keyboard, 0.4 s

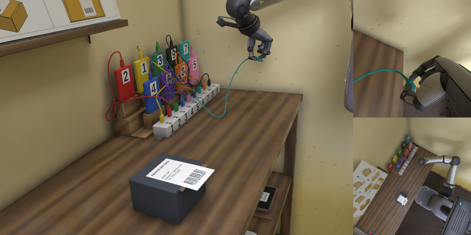R 242 244 1029, -3 100 2, 87 1 49, 2, tips 15 28 91, 15 49 92, 6 38 53, -8 36 47. Base. Camera 419, -3 38 93, 100 8 0

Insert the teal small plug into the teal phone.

> a3 r32 w62 i13 q5 j8 x2
